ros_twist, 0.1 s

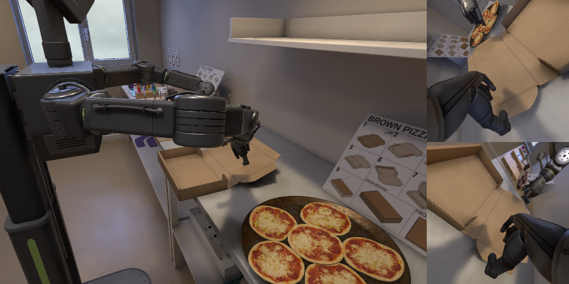R 545 -168 964, 23 -15 -96, 15 98 -11, 31, tips 13 9 91, 13 70 91, 5 36 62, -8 34 55, -18 33 49. L 616 157 951, 16 17 -97, -16 98 14, 30, tips 13 -10 91, 13 -69 92, 5 -36 62, -8 -34 55, -18 -33 50. Base. Camera 133 -840 1380, 38 83 -40, 91 -41 0

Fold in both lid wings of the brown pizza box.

right_twist: {linear: {x: 0.205, y: -0.012, z: -0.079}, angular: {x: -0.14, y: 0.22, z: -0.14}}
right_gripper: {position: 0.031}
right_thumb: {thumb_x: 0.000, thumb_y: 0.000, thumb_z: 0.000}
right_index: {index_x: 0.000, index_y: 0.000, index_z: 0.000}
right_middle: {middle_x: 0.000, middle_y: 0.000, middle_z: 0.000}
right_ring: {ring_x: 0.000, ring_y: 0.000, ring_z: 0.000}
right_little: {little_x: 0.000, little_y: 0.000, little_z: 0.000}
left_twist: {linear: {x: 0.027, y: 0.037, z: -0.038}, angular: {x: 0.10, y: -0.04, z: 0.10}}
left_gripper: {position: 0.032}
left_thumb: {thumb_x: 0.000, thumb_y: 0.000, thumb_z: 0.000}
left_index: {index_x: 0.000, index_y: 0.000, index_z: 0.000}
left_middle: {middle_x: 0.000, middle_y: 0.000, middle_z: 0.000}
left_ring: {ring_x: 0.000, ring_y: 0.000, ring_z: 0.000}
left_little: {little_x: 0.000, little_y: 0.000, little_z: 0.000}
cmd_vel: {linear: {x: 0.000, y: 0.000}, angular: {z: 0.00}}
